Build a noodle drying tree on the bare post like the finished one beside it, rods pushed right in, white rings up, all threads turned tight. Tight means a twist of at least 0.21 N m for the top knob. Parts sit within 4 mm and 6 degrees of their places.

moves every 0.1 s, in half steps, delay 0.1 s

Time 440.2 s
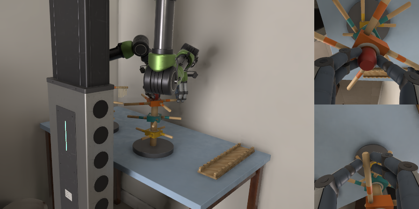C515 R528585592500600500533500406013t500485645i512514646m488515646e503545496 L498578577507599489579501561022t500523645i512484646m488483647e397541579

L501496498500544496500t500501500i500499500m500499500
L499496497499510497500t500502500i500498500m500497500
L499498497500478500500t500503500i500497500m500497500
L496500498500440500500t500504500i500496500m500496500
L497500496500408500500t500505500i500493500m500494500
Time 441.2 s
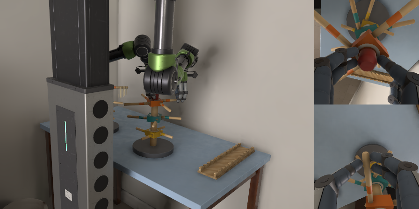C515 R528585592500600500533500406013t500485645i512514646m488515646e503545496 L498578577513599494538501593030t500526645i512479646m488480646e402543581

L499498497500456500500t500496500m500499500
L498498499500492500500t500501500i500501500m500499500
L498498499500522500500t500496499i500503499m500505499
L498500499499562502500t500491497i500507497m500509497
L499500502499594502500t500493498i500505498m500506498
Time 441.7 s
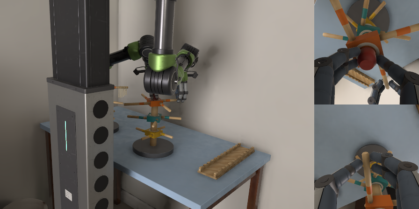C515 R528585592500600500533500406013t500485645i512514646m488515646e503545496 L498577577514599499510500600027t500524645i512481647m488480647e408544581

L499500502500618500500t500493498i500505498m500505498
L499498502501626498500t500492497i500505498m500506498
L500498500500620496500t500490497i500506498m500508498
L500498500500604496500t500492497m500506498
L500496500500574496500t500497500i500501500m500502500
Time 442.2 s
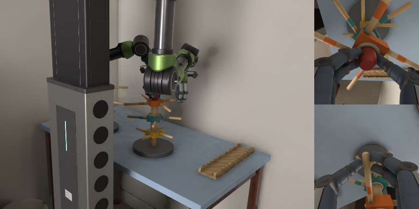C515 R528585592500600500533500406013t500485645i512514646m488515646e503545496 L498578577507599489579502561023t500523645i512483646m488483646e397541579

L500496500500544496500t500501500i500499500m500499500
L498496499501510498500t500502500i500497500m500497500
L498498499500478500500t500503500i500497500m500496500
L496500498500440500500t500503500i500497500
R498500499 L497500496500408500500
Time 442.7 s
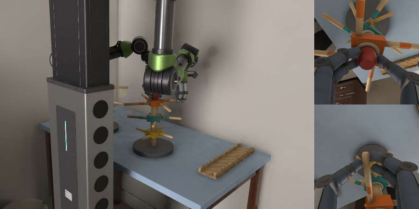C515 R528585592500600500533500406013t500485645i512514646m488515646e503545496 L498577577505599487593500537028t500525645i512481646m488480646e395541576

L497500496500384500500i500497500m500498500
L500498496501374498500t500496500i500503500m500504500
L502498496503378499500m500505500
L502498496503394499500
L501498498502424501500t500501501i500504501m500501500
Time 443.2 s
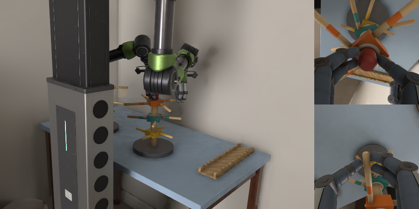C515 R528585592500600500533500406013t500485645i512514646m488515646e503545496 L498578577513599494538501593028t500525645i512480646m488480647e402543581

L499498497502456501500t500500501i500499500m500501499
L498498499500492500500t500494498i500503499m500505498
L498498499500524500500t500488496i500508497m500510497
L497498501500562500500t500485494i500511496m500513496
L497498501500594500500
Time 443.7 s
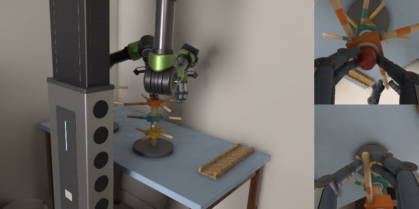C515 R528585592500600500533500406013t500485645i512514646m488515646e503545496 L498578577514599499510500600025t500523645i512482646m488481646e408544581

L497498501500616500500t500488496i500510497
L498498499500626500500t500487496i500511497m500512496
L498498499501620498500
L500498500499604497500
L500496500500576496500
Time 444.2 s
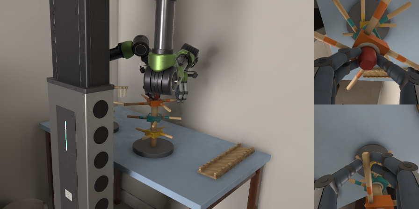C515 R528585592500600500533500406013t500485645i512514646m488515646e503545496 L498578577507599489579501562023t500523645i512483646m488483646e397541579

L500496500500548496500
Lt500488497i500508497m500509497
Lt500491497i500506497m500508497
hold
hold
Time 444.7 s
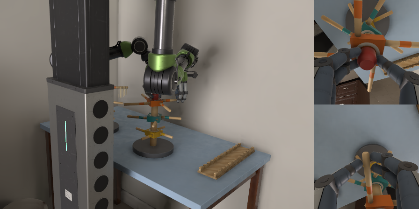C515 R528585592500600500533500406013t500485645i512514646m488515646e503545496 L498578577504599487595500530023t500523645i512483646m488483646e395541576

Li500507498
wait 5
Lt500495499i500504499m500504499
Lt500501500i500501500m500501500
Lt500502500i500499500m500499500
Lt500503500i500497500m500497500
Lt500503500i500496500m500496500
hold
L497500496499500502500t500501500i500496500m500495500
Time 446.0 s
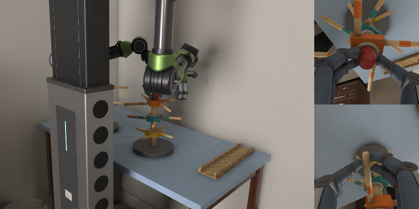C515 R528585592500600500533500406013t500485645i512514646m488515646e503545496 L498577577505599487595499530030t500526645i512479646m488479647e395541576

Lt500499500i500496500
L497498496500494500500t500499500
L498498499500480500500
L496500498500454500500t500501500
L497500496500422500500
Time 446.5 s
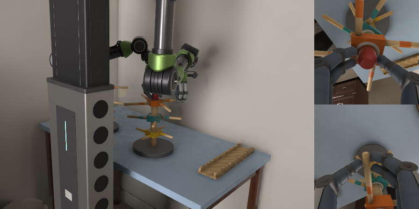C515 R528585592500600500533500406013t500485645i512514646m488515646e503545496 L498577577505599487594500534035t500526645i512475646m488475647e395541576

L497500496500394500500
L499498497502376501500
L501498498503376499500t500496500i500505500m500506499
L502496496503384499500
L502498496501410498500t500496500m500506500
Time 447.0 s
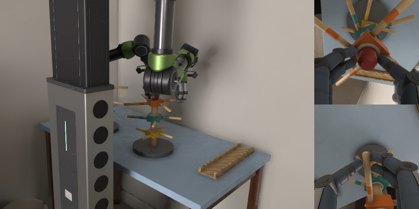C515 R528585592500600500533500406013t500485645i512514646m488515646e503545496 L498577577512599493546501589035t500527645i512475646m488475647e401543581

L500498496500440500500t500496500i500505500m500505500
L499498497500474500500t500501500i500505500m500504500
L496500498501506503500i500505500m500501500
L496500498499540502500i500502500
L497500501500576500500t500493499i500503499m500504499
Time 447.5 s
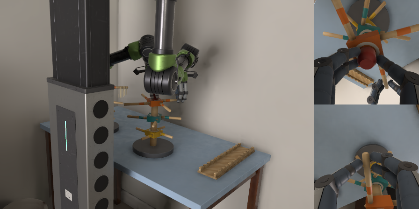C515 R528585592500600500533500406013t500485645i512514646m488515646e503545496 L498577577514599499507500600027t500525645i512482647m488481647e408544581

L497500501500604500500t500487496i500507497m500509497
L499498502501620498500t500485495i500509496m500511496
L500498500499620497500t500488496i500508497m500510497
L501496498499610497500t500487496m500510497
L501496498500588496500t500494498i500504499m500505498
